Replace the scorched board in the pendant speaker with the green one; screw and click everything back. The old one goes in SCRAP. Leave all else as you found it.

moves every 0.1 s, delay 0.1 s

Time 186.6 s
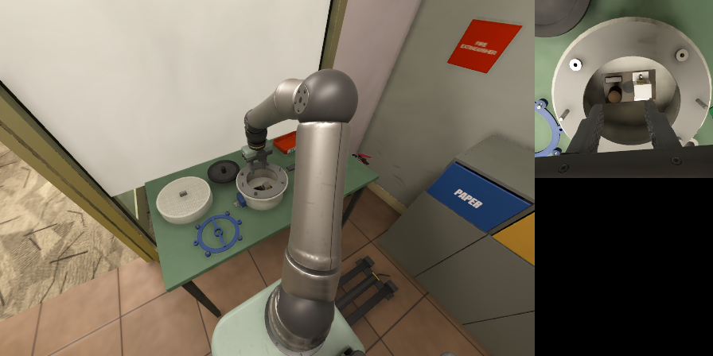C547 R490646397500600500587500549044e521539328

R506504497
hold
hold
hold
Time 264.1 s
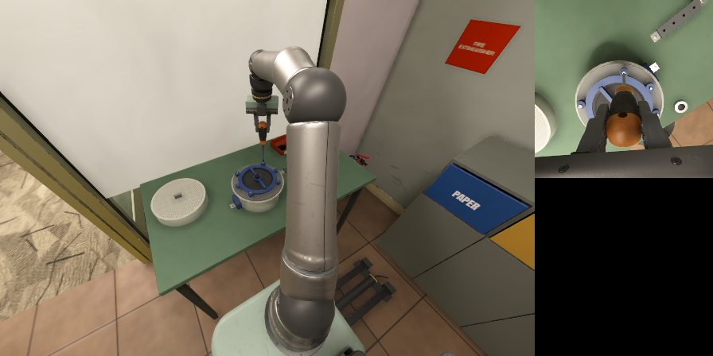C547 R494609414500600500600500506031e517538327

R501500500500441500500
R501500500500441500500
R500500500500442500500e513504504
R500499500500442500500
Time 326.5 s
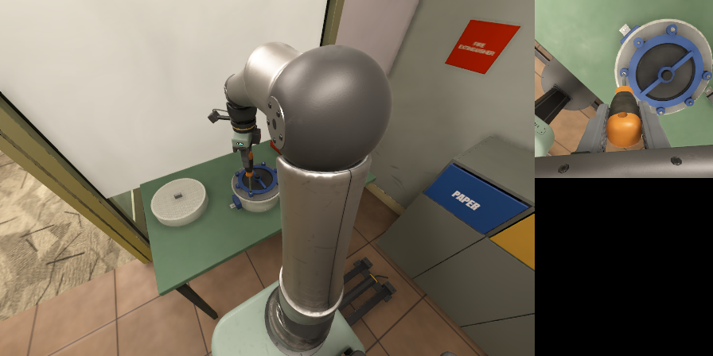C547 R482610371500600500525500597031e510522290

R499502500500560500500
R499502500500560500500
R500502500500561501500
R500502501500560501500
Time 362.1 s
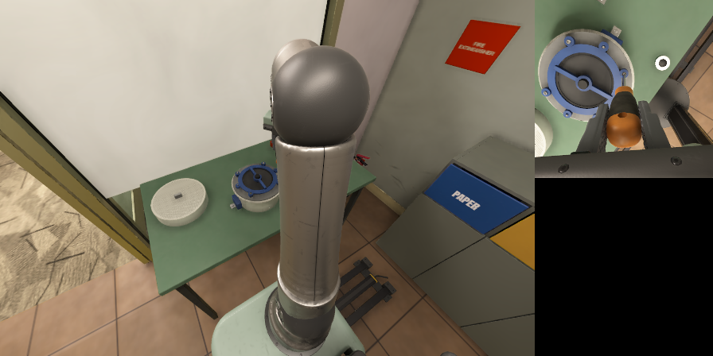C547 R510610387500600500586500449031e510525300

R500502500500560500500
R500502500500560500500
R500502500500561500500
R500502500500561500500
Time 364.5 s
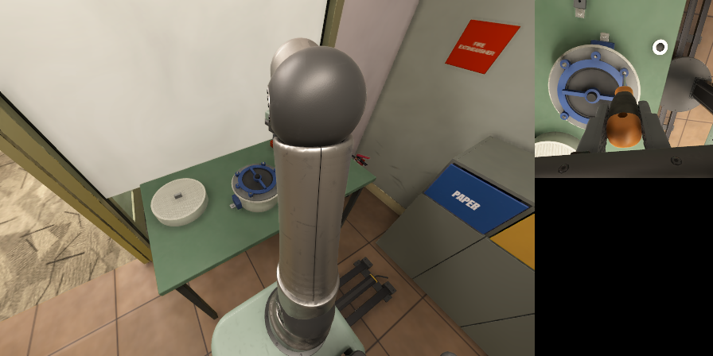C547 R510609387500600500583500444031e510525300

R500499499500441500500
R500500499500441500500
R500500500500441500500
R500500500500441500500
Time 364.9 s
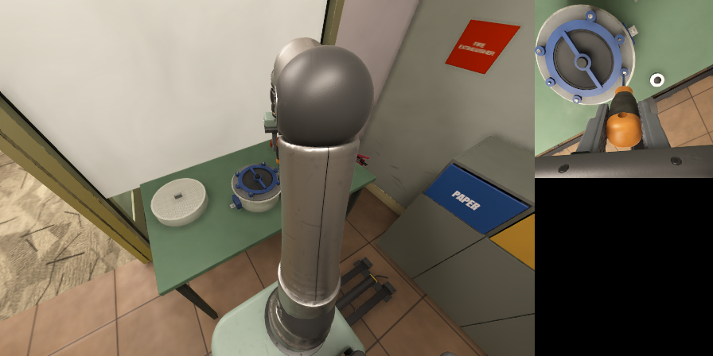C547 R510609386500600500595500530031e512525300

R500500500500441500500
R500500500501441500500
R500500500501441500500
R501500499500441500500
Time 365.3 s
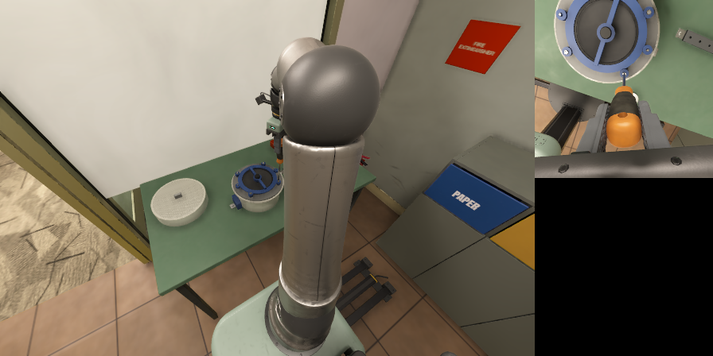C547 R510609386500600500536500593031e513524300

R501500500500441499500
R500503501500441499500
R500505500500449500500
R500504500500491501500
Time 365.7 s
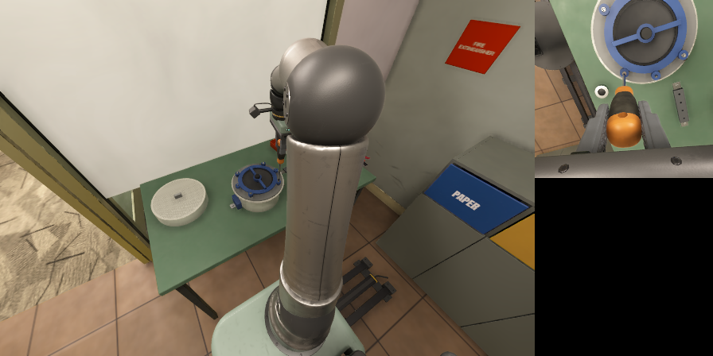C547 R510610386500600500454500589031e514525300

R500502499500535500500
R499502500500555500500
R500502500500560500500
R500502500500561500500
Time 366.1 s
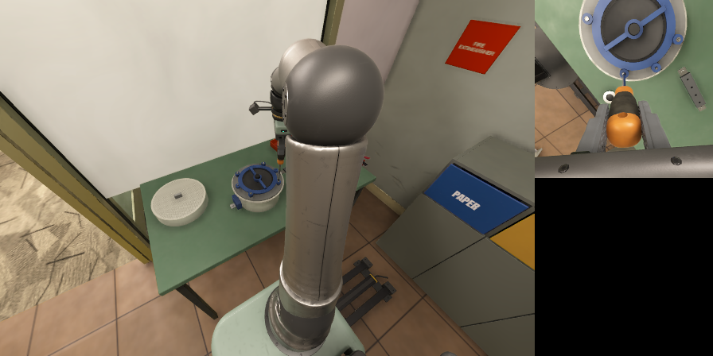C547 R510610386500600500508500600031e514525300

R500502500500561500500
R500502500500560500500
R500502500500560500500
R500502500500561500500
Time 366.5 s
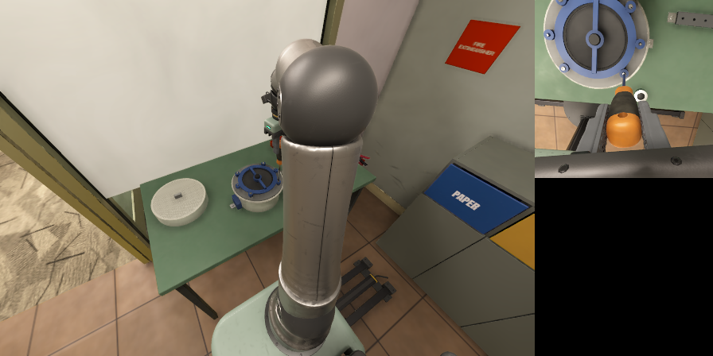C547 R510610386500600500583500556031e512525300

R500502500500561500500
R500502501500560500500
R500502501500560501500
R500502500500561501500
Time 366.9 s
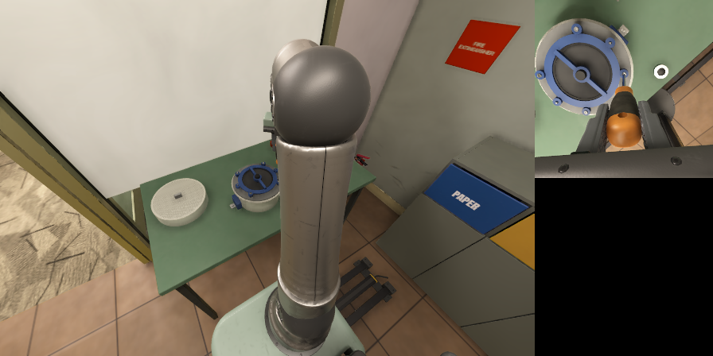C547 R510610387500600500595500470031e511525300

R500502500500561500500
R500502500500560500500
R500502500500560500500
R500502500500560500500
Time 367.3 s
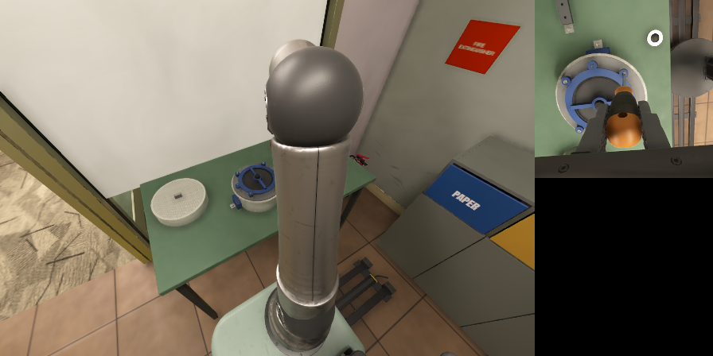C547 R510611387500600500536500407031e509525300

R500502500500561500500
R500502500500561500500
R500502500500560500500
R500502500500560500500
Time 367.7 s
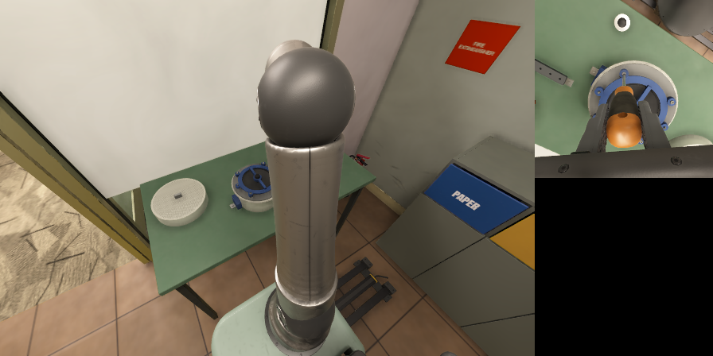C547 R510611387500600500440500420031e507525300

R500502500500557500500
R500502500500536500500
hold
R500502500500503500500
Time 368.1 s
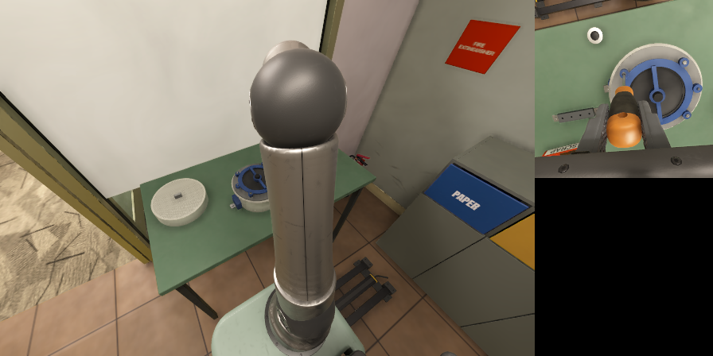C547 R510611387500600500408500461031e505525300

hold
R500501500500497500500
R500496500500476500500
R500491500500454500500
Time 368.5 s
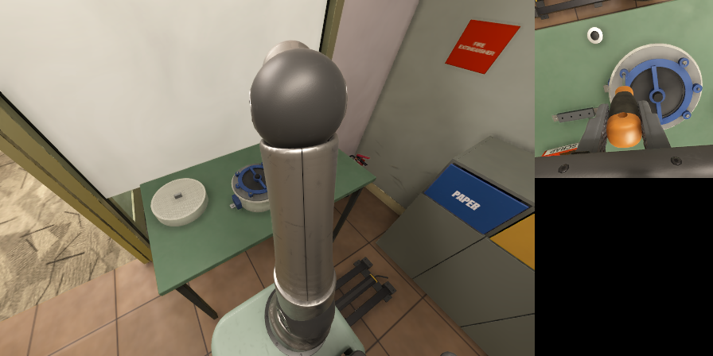C547 R510610387500600500411500455031e505525300

R500493500500443500500
R500499500500441500500
R500502500500441500500
R500502500500441500500
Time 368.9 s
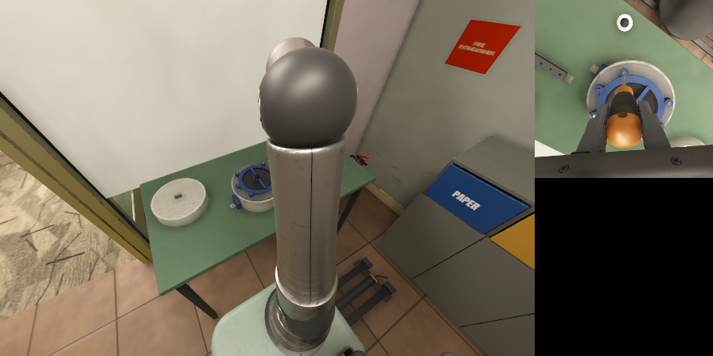C547 R510609387500600500486500401031e508525300

R499502500500441500500
R499502500500441500500
R500501500500441500500
R500500500500441500500
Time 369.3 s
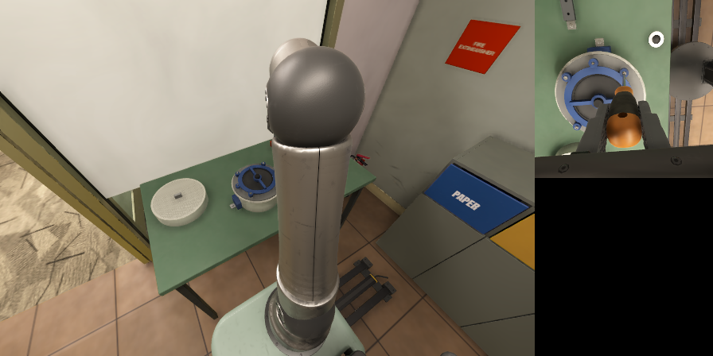C547 R510610387500600500568500427031e510525300

R500499500500441500500
R500499500500441500500
R500500500500442500500
R500500499500442500500
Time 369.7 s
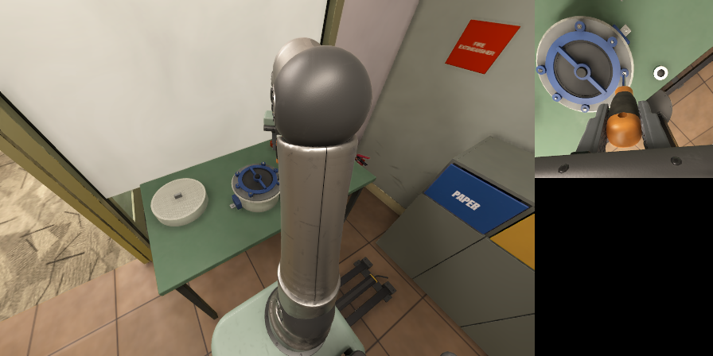C547 R510609387500600500600500497031e511525300

R500500499500441500500
R500500500500441499500
R500500500501441499500
R500500500500441500500
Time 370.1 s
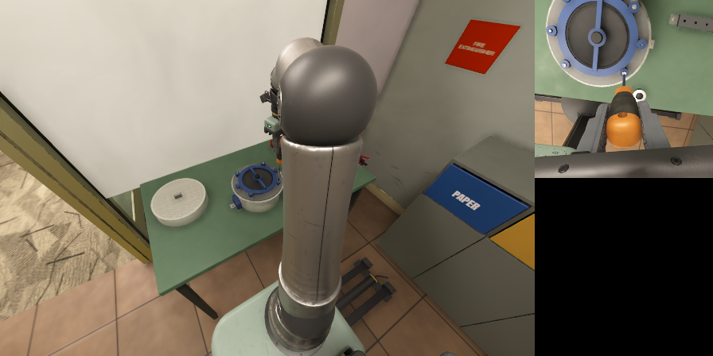C547 R510610386500600500556500583031e513525300

R501499500500441500500
R500500501500441500500
R500500500500441500500
R500500500500445500500
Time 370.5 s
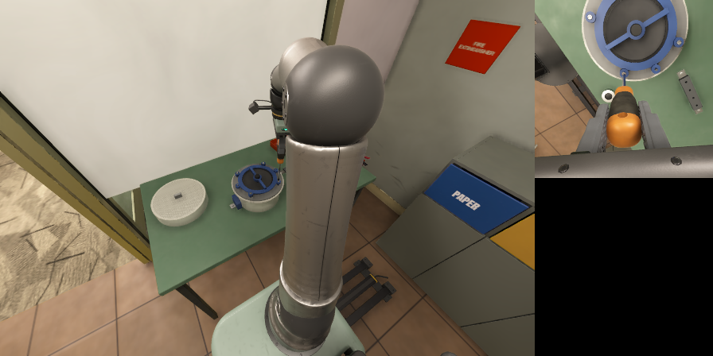C547 R510610387500600500470500595031e514525300

R500500500500466500500
hold
hold
R500500500500500500500
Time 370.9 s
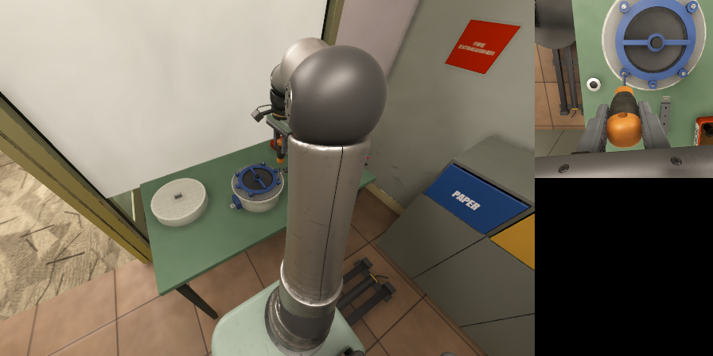C547 R510610387500600500443500582031e515525300

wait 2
R500503500500504500500
R500505500500510500500
R500504500500524500500
R500502499500538500500
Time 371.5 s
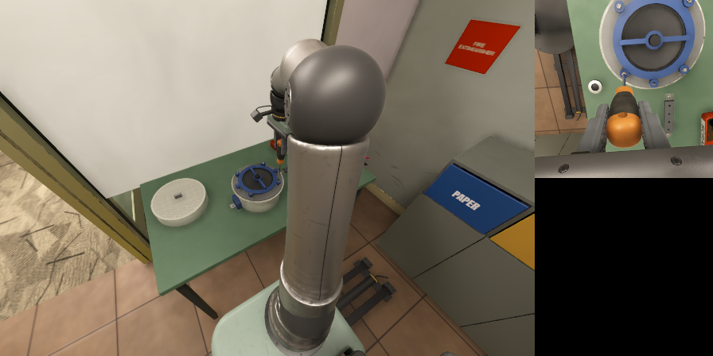C547 R510611387500600500459500591031e514525300

R500502500500545500500
R500502500500544500500
R500502500500533500500
R500502500500521500500
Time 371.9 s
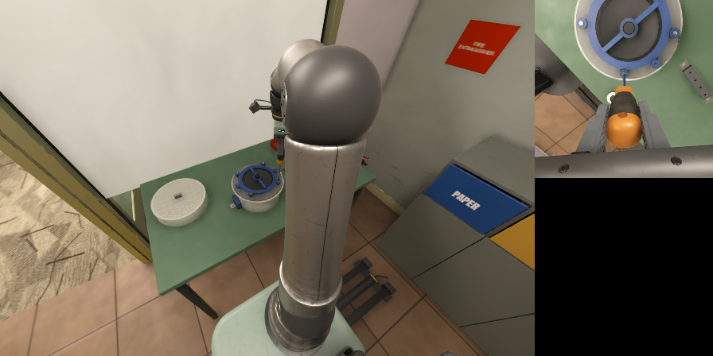C547 R510611386500600500518500598031e513525300

R500502500500516500500
R500502500500516500500
R500502500500516500500
R500502500500517500500
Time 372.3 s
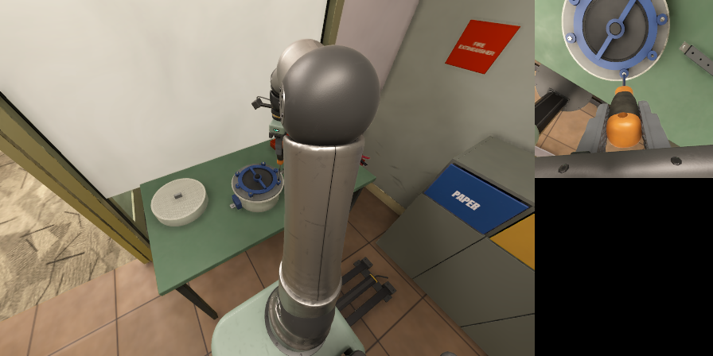C547 R510611387500600500541500591031e513525300

R500502500500528500500
R500502500500540501500
R500502500500545500500
R500502500500546500500
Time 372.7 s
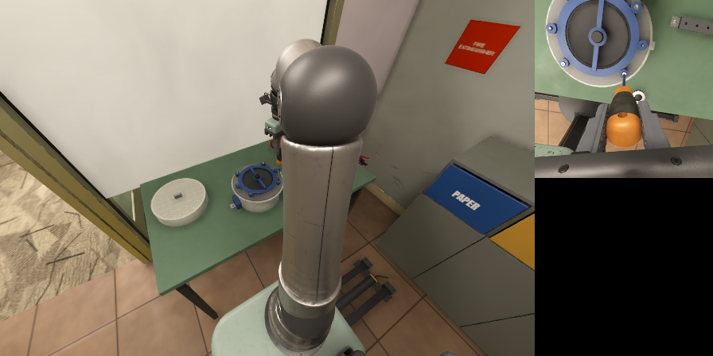C547 R510611386500600500582500557031e512525300

R500502500500546500500
R500502500500546501500
R500502501500546500500
R500502501500546500500
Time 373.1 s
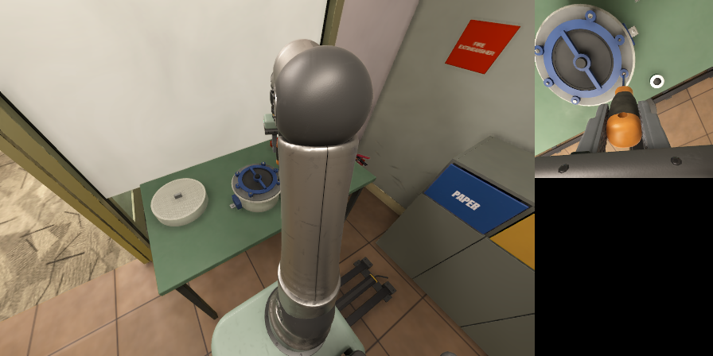C547 R510611387500600500600500500031e511525300

R500502500500546500500
R500502500500546500500
R500502500500546500500
R500502500500546500500
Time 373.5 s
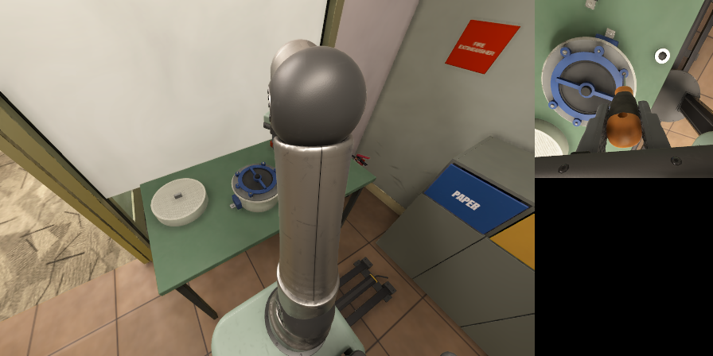C547 R510611387500600500571500430031e509525300

R501502500500546500500
R501502500500546500500
R500502500500546500500
R500502500500546500500
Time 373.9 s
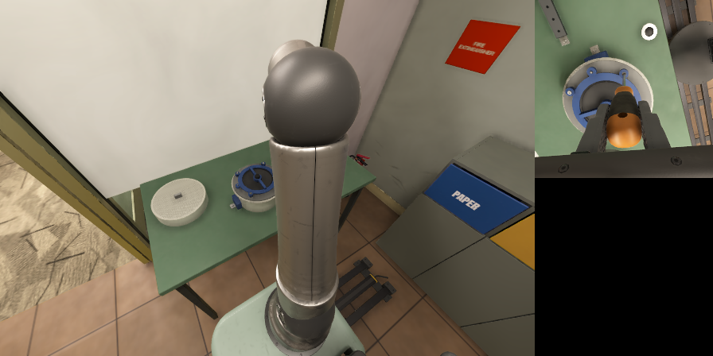C547 R510611387500600500510500401031e508525300

R500502500500547500500
R500502500500545500500
R500502500500534500500
R501502500500523500500
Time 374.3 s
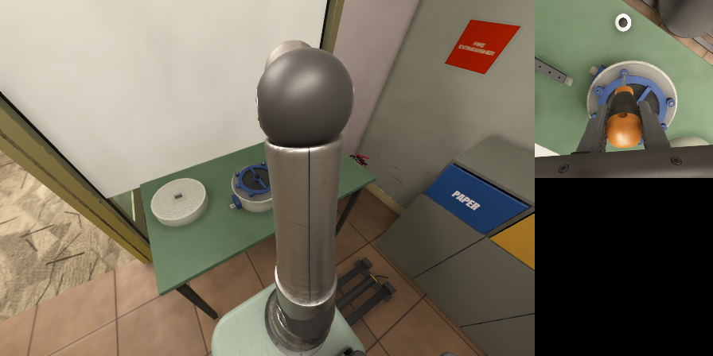C547 R510611387500600500452500412031e507525300

R501502500500518500500
R500500500500498500500
hold
hold
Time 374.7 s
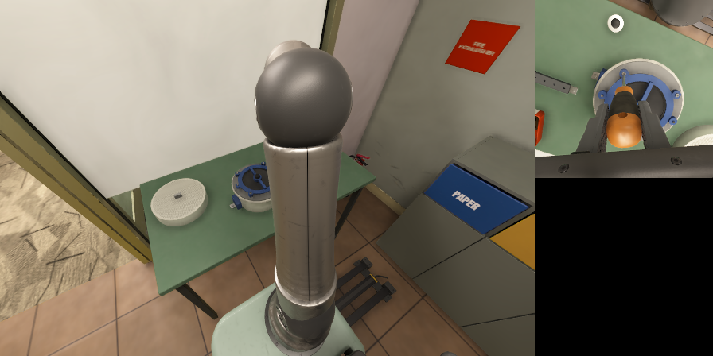C547 R510611387500600500448500415031e507525300

hold
hold
R500491500
R500484500500496500500
R498486500500475500500
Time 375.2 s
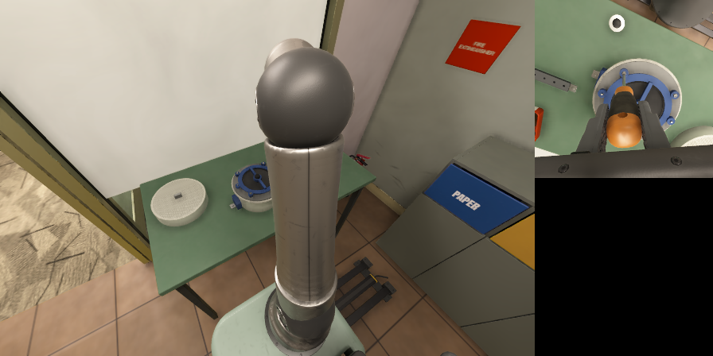C547 R510607387500600500450500413031e507525299

R495492502500454500500
R490495503500445500500
R486497503500443500500
R481499505500442500500
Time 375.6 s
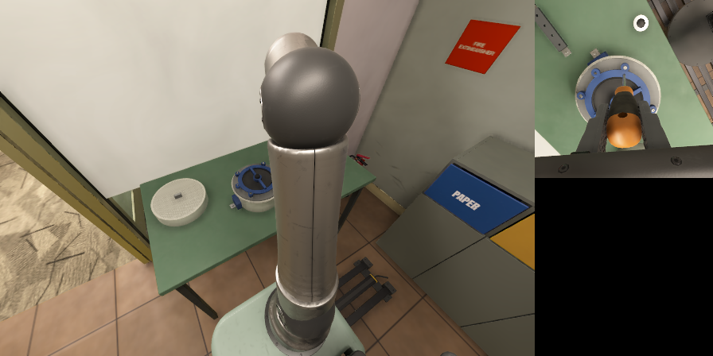C547 R507605387500600500514500401031e508525299

R478499506500442500500
R476499507500442500500
R474498507500442500500
R472499507500443500500
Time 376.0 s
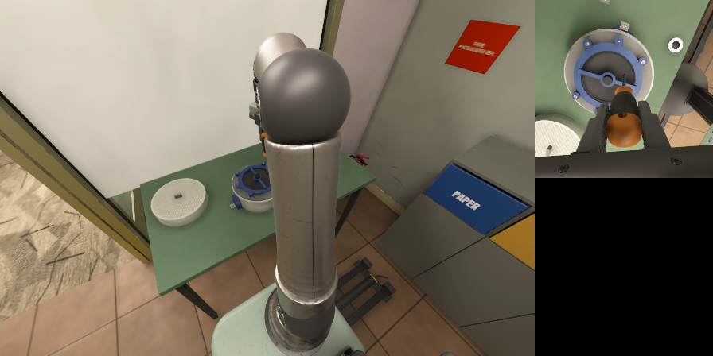C547 R495604391500600500591500458031e506526303

R471500507500443500500
R470500508500442500500
R471501508500442500500
R472501507501443500500
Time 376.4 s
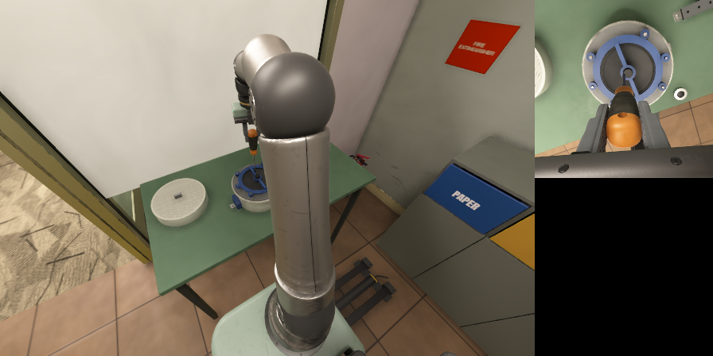C547 R482604394500600500590500543031e504528308

R473501507500443500500
R475501507500442500500
R478503506500442500500
R481502505500442500500
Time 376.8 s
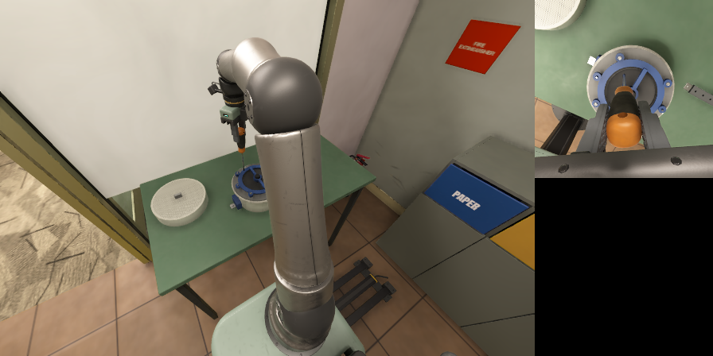C547 R471605397500600500525500597031e503531314

R485503505500442500500
R489503503500443501500
R494504501501443500500
R497506501501442500500
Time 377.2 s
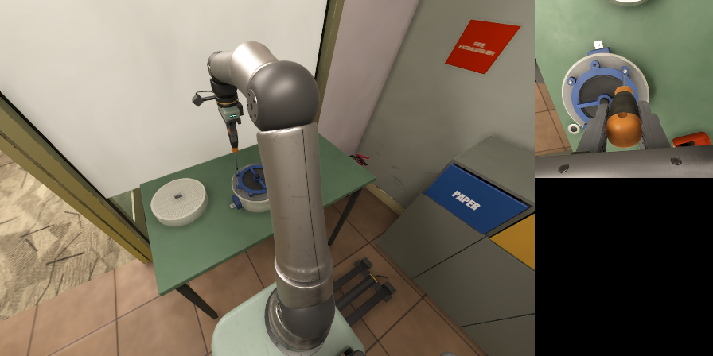C547 R466606398500600500451500587031e503533317

R499509501500442500500
R500508500500442500500
R500505500500446500500
R501501500500467500500
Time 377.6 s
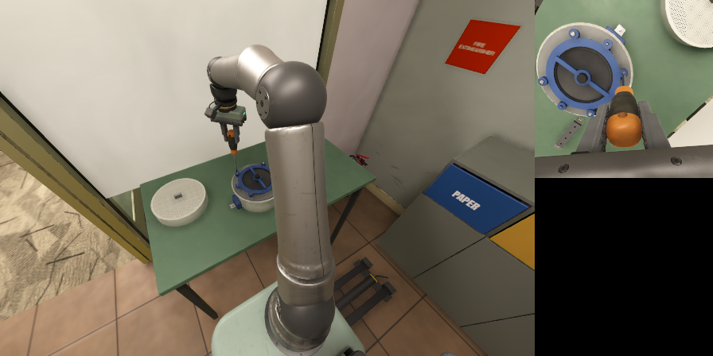C547 R466609399500600500402500518031e506533319

R500500500500489500500
hold
hold
R500500500500500500500
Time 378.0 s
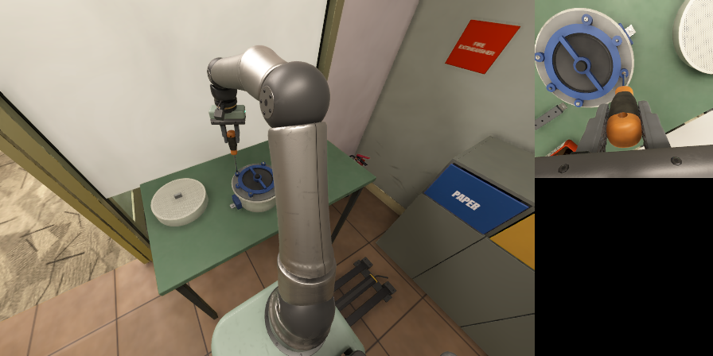C547 R466610399500600500400500499031e508534320

hold
R500501500500502500500
R501504500500506500500
R501504500500516500500
R500503500500532500500
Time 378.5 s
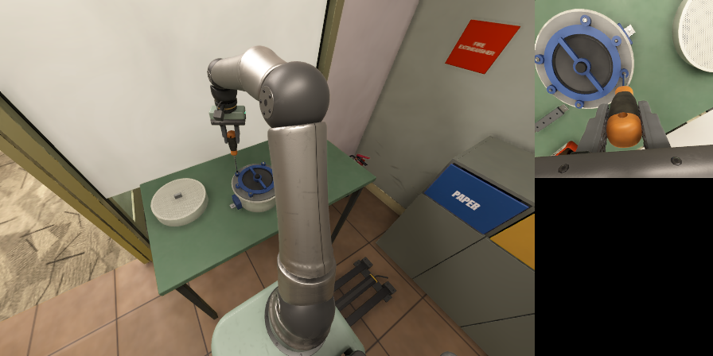C547 R466610399500600500400500503031e507534320

R500503500499542500500
R500503500499545500500
R500503500500546500500
R499503500500546500500
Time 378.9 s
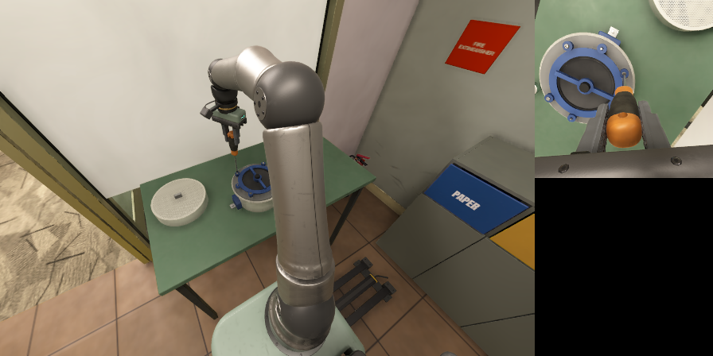C547 R466610399500600500417500555031e505533319

R500503500500546500500
R500502500500546500500
R500502500500546500500
R500502501500546500500
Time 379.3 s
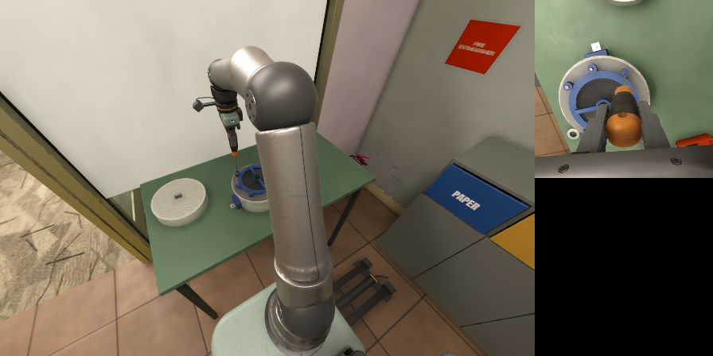C547 R466611399500600500480500598031e501533317

R500502501500545500500
R500502501500546500500
R500502500500546500500
R500502500500546500500
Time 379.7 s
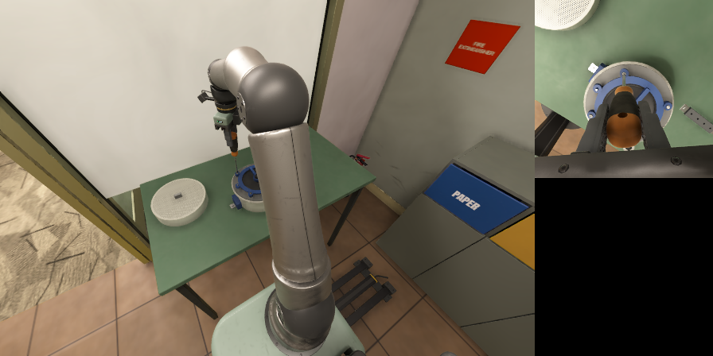C547 R466611399500600500547500588031e499533316

R500502500500546500500
R499502501500546500500
R500502501500546500500
R500502501500545500500
